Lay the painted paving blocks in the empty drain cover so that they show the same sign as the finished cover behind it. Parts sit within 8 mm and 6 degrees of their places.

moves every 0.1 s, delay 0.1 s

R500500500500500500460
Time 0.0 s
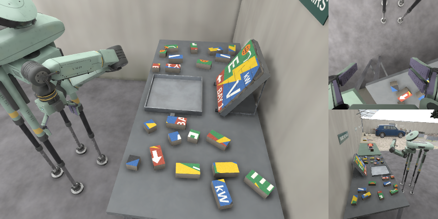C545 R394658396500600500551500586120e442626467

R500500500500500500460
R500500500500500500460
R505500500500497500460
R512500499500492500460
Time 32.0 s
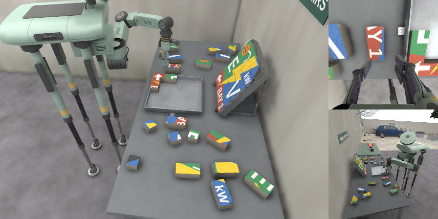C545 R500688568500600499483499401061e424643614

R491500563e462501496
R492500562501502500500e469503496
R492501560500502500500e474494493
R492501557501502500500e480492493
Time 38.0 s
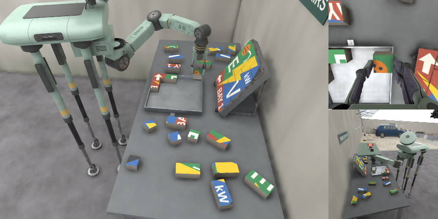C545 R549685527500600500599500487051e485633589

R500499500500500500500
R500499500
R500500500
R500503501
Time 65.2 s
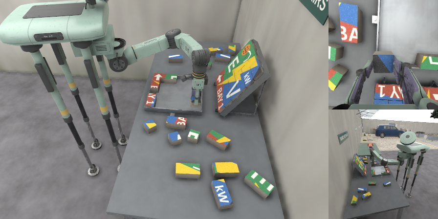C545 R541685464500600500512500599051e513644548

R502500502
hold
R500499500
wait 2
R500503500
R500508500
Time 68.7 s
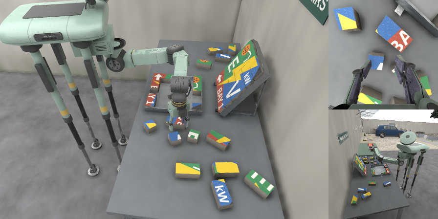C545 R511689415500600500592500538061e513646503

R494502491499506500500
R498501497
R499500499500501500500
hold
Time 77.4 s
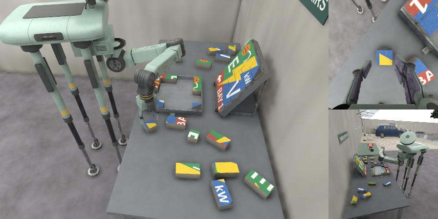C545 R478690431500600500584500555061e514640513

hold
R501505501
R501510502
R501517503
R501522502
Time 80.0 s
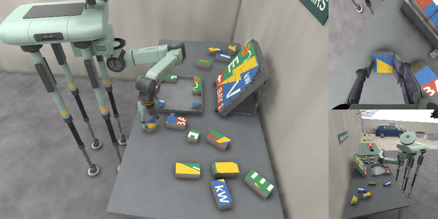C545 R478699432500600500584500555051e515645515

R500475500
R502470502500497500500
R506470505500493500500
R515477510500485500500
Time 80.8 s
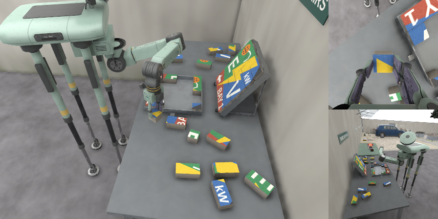C545 R489684440500600500554501584051e513636528

R538499527501459499500
R538499526500459499500
R537500527500459500500e491489531
R536499527500460500500
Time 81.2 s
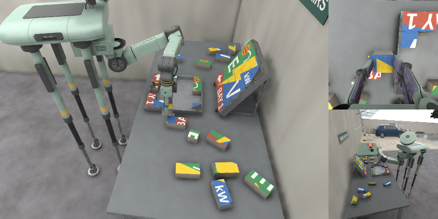C545 R505684451500600500498500600051e511632542

R536499526500460500500
R537499527500460499500e497508522
R537499527500460499500e498511520
R537500527500459500500e495503518
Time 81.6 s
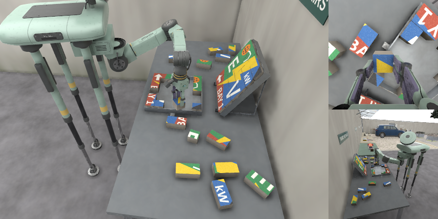C545 R521684461500600500443500582051e509633552

R535500526500461500500
R533500524500463499500
R531501523500466499500
R525501518500473500500
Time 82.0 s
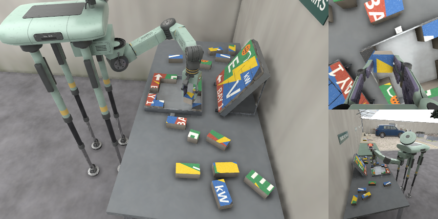C545 R535685472500600500408500539051e506631558

R518501513500480500500
R512501508501487500500
R506501504501494499500
R502500502500498499500
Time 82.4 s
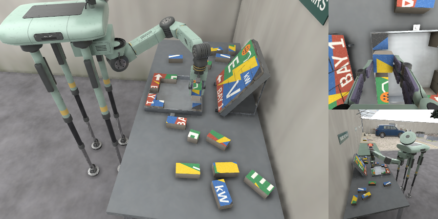C545 R543685477500600500401500514051e505631559

hold
R500499500
hold
hold
R500503500
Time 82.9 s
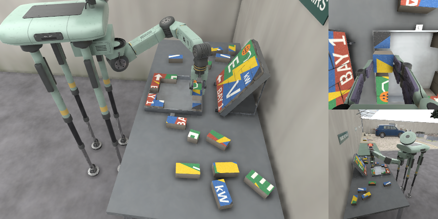C545 R543685477501600500401500513051e505631559

R499508500
R499515500
R500519501
R501521499500500501500
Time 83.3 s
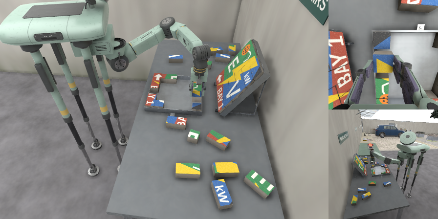C545 R543690477501600500401500513051e506633560

R502521498
R502516497
R502509497
R502502497
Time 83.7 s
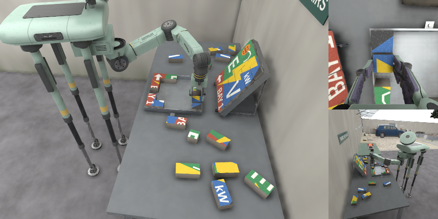C545 R543698476500600500401500513051e507637559

hold
R500499499
hold
R500500499500500499510
hold
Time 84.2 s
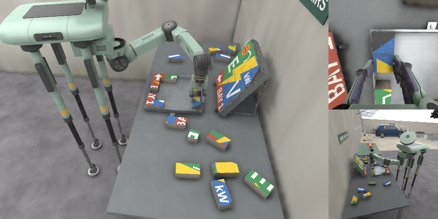C545 R544698476500600500401500513051e508637559

hold
hold
hold
hold
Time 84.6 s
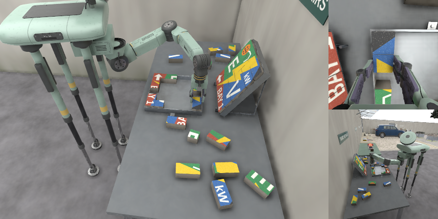C545 R544698475500600500401500513053e508637558

hold
hold
R500499501
R500494501
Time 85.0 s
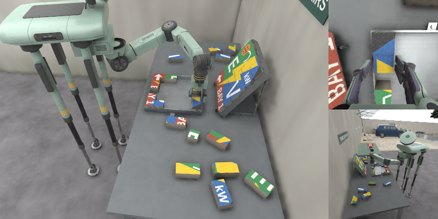C545 R544698475500600500401500513061e508636558

R500487502
R501478508500497500500
R502475518500493500500
R503481536500486500500
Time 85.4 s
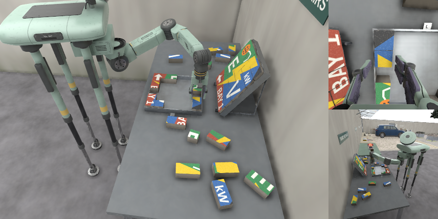C545 R544690479500600500400500508061e505633561

R505491551500480500500e482506537
R507497562500476501500e478513544
R508500567500475501500
R509500571500474500500
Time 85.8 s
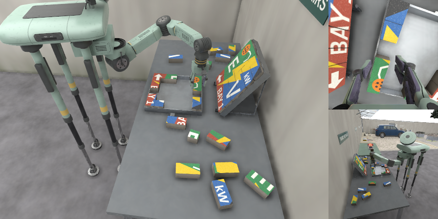C545 R547688503500600500403500477061e496635577

R510500570500474500500
R512500569500473500500
R513500568501474500500
R514500568501474500500
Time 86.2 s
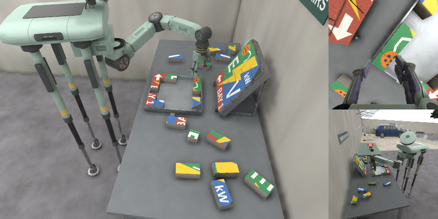C545 R553688532500600499419500442061e484635591

R516500567501474500500
R518501567501474500500
R520501564500475500500
R520502558500477500500
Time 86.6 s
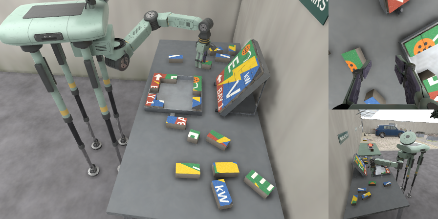C545 R560688559500600499445499416061e478636596

R520502550501479500500
R517503536501484500500
R513503524501490499500
R508502514501494499500
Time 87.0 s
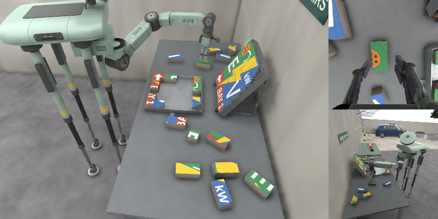C545 R567689576500600499467499406061e480637595

R505501506
hold
hold
R500500499500500500500
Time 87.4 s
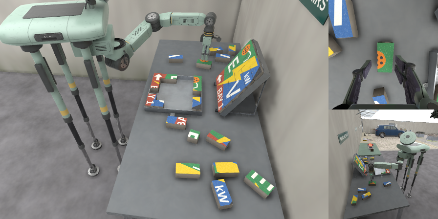C545 R569689577500600500469500405061e480638595

hold
hold
R499504498500501500500
R497509495500502500500
R498517496
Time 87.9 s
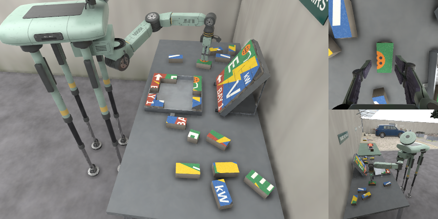C545 R568691576500600500468500405061e480638595

R499521498500501500500
R499519499
R499514499
R500506500
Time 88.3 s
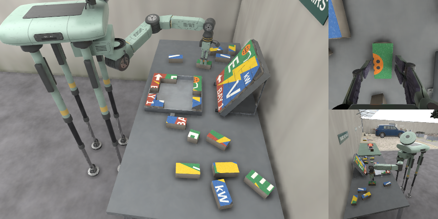C545 R568699575500600500467500406061e480642597

hold
hold
hold
R500500500500500500482
hold
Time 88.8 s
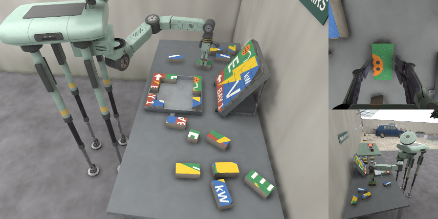C545 R568699576500600500467500406060e480642597

hold
hold
hold
hold
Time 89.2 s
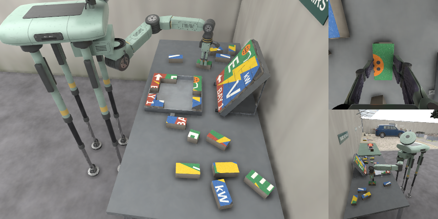C545 R568699576500600500467500406051e480642597

R500497500
R500492499
R500483500
R500473500
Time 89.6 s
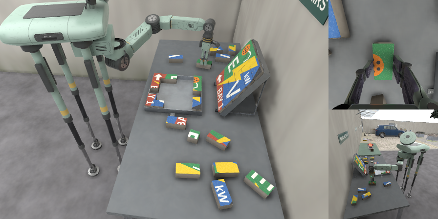C545 R568696576500600500467500406051e480641596

R498467496500503500500
R494469489500508500500
R487477476500517500500
R477487461500528500500
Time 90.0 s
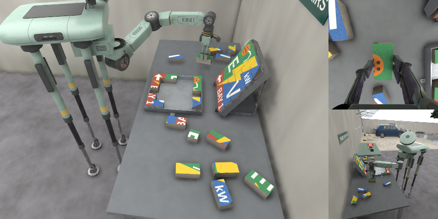C545 R565685571500600500456500410051e479635595

R470494449500537500500
R467497442500541500500
R466499439500543501500
R466500439500543501500
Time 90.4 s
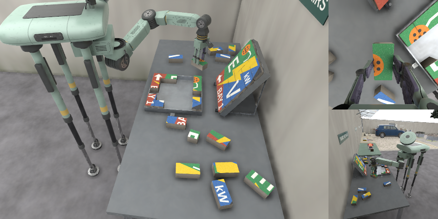C545 R552684548501600501415501448051e476634597

R467500443499541501500
R471500450499537501500
R476501457499531501500
R483502468500523501500
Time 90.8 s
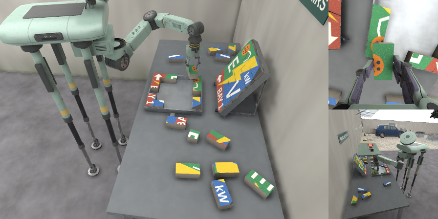C545 R538684526500600500400500502051e479636595

R489501480500515500500
R494500490499508500500
R498499496
hold
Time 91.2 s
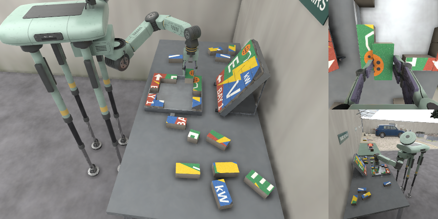C545 R536685522500600500401500513051e481637594

hold
hold
R499502500
R499506500
R498513500500500497500
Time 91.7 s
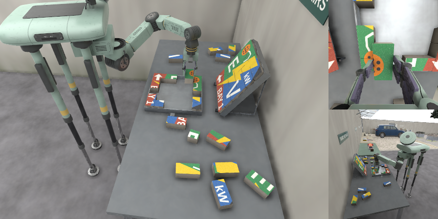C545 R536686522500600500401500513051e481637594

R498517500500500495500
R497519501499500493500
R498519502499500492500
R499513503499500494500
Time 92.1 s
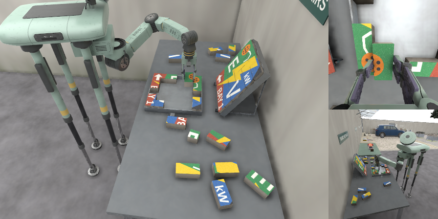C545 R535694522508600499401508513051e478641598

R500507503500500497500
R501501502
hold
hold
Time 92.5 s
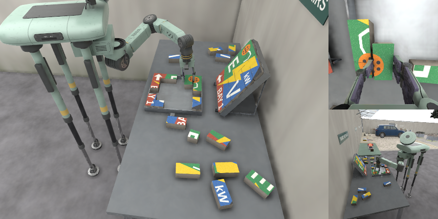C545 R535697523512599498402512513051e477642599

hold
R500500501500500500510
hold
hold
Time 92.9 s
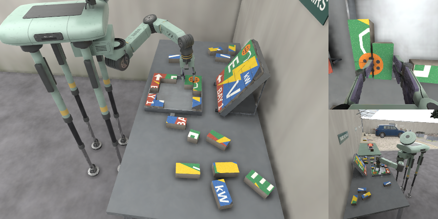C545 R535697523512599498402512513061e477642599

hold
R502500499
R507500499
R509500499
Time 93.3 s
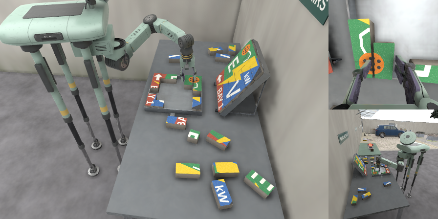C545 R537697523512599498402512513061e478642599

R507500499
hold
R499499500
R497495500
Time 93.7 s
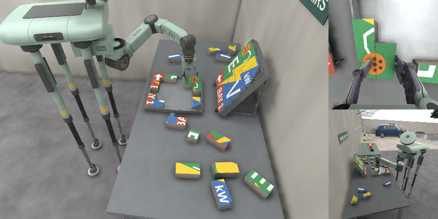C545 R538697523512599498402512513061e479642598

R498491500
R497486500500500501500
R494481500500500504500
R491483501501500506500
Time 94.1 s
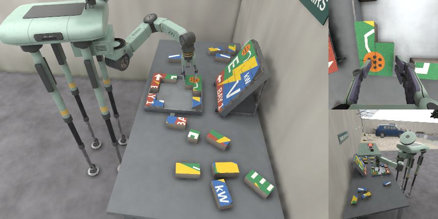C545 R536691523510599499401510513061e478640597

R490489501501500508500
R491496501501500507500
R494499500501500505500
R497500500
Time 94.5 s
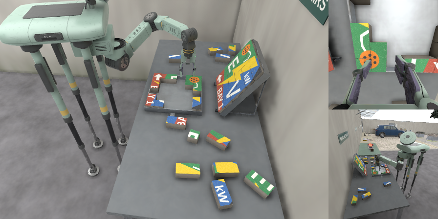C545 R533688523501600500401501513061e479638596

R499500500500500501500
hold
hold
B504502500
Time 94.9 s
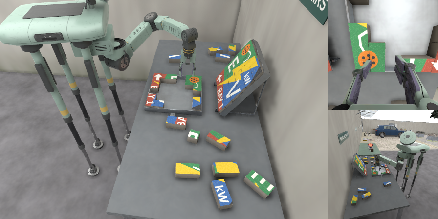C545 R532688523500600500401500513061e479638596

B515506500
B530513500
B542518500
B546520500
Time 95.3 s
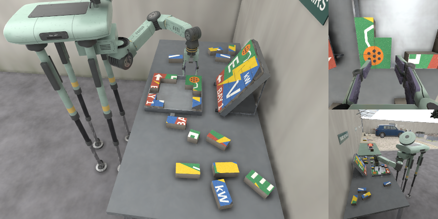C545 R542688529500600500401500513061e489638602

B540517500
B525511500
hold
hold
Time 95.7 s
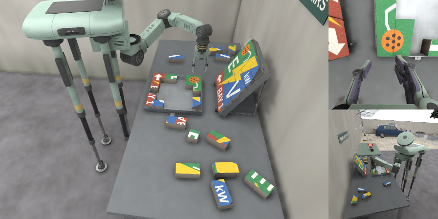C545 R553688536500600500401500513061e500638608

hold
hold
hold
hold
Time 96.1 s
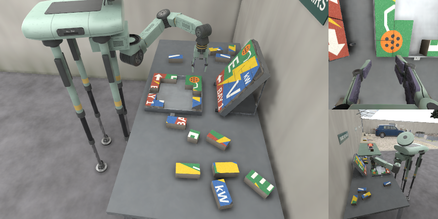C545 R552688535500600500401500513061e499638608

R500499500
R501498501500499500500
R502497507500496500500
R505496516500491500500
R512497531500483500500
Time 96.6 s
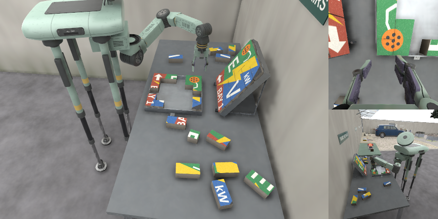C545 R554687538500600500400500507061e498637609

R520499544500476500500
R526500553500470500500
R530499555500468500500
R533500555500467500500
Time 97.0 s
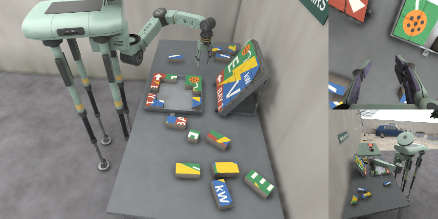C545 R564687558499600499405499468061e492637612

R537500554501466499500
R541500552501466499500
R544499549501466499500
R546501545501467499500
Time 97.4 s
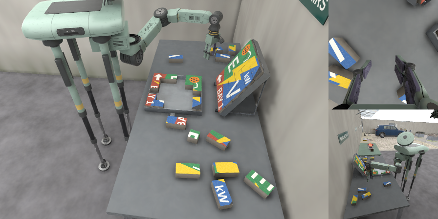C545 R583687582499600499436499423061e496637610

R548502542501468499500
R545503535501470499500
R539504528501475499500
R532505521501480499500
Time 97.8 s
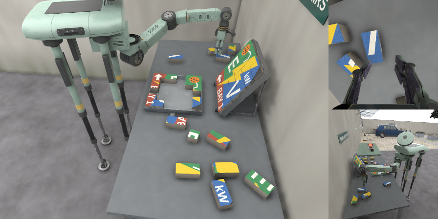C545 R599688595499600499468499405061e510640600

R524505513501486499500
R515504507501492499500
R507502503501497499500
R503501501
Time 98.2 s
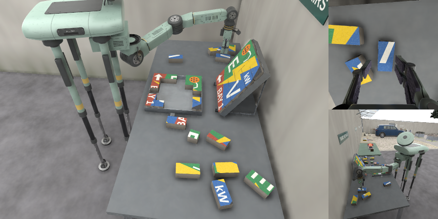C545 R605689599499600499481499402061e516642593

hold
hold
hold
R499504496500502500500
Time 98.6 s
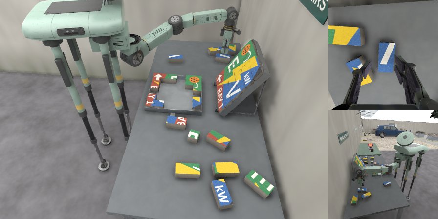C545 R606690598500600500481500402061e516642593

R499510492500505500500
R499518492500505500500
R499523496
R499521499500501500500
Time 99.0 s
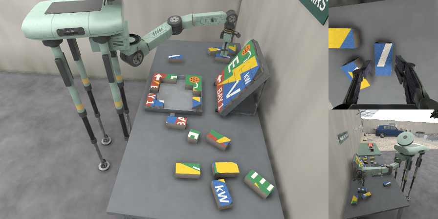C545 R605696596500600500476500403061e515644596

R500514499
R500506500
hold
hold
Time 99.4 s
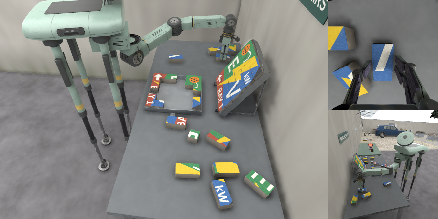C545 R605700596500600500475500403061e515646596

hold
R500500499500500500482
hold
R500500500
hold
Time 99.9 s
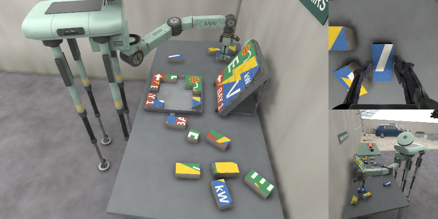C545 R605700596500600500475500403051e515646596

hold
hold
R500499500
R500495500500500500490
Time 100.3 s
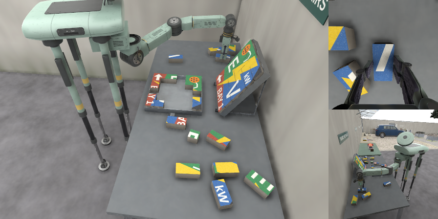C545 R605700596500600500475500403051e515646596

R500488500
R500477500
R499469499500501500500
R494466494500504500500
